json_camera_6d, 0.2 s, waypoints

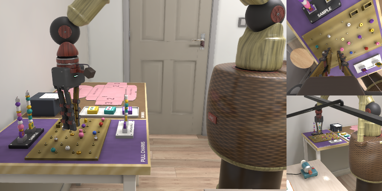R -222 84 789, 0 96 28, 42 -25 87, 19. Base. Camera 368, 1 -96 -27
{"arm": {"position": [-0.222, 0.084, 0.789], "rotation": [-0.906, -0.114, 0.408, 0.424, -0.251, 0.870], "gripper": 0.019}, "base": [0.000, 0.000, 0.000]}

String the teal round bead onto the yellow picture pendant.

{"arm": {"position": [-0.249, 0.108, 0.758], "rotation": [-0.861, -0.140, 0.489, 0.509, -0.229, 0.830], "gripper": 0.018}, "base": [0.000, 0.000, 0.000]}
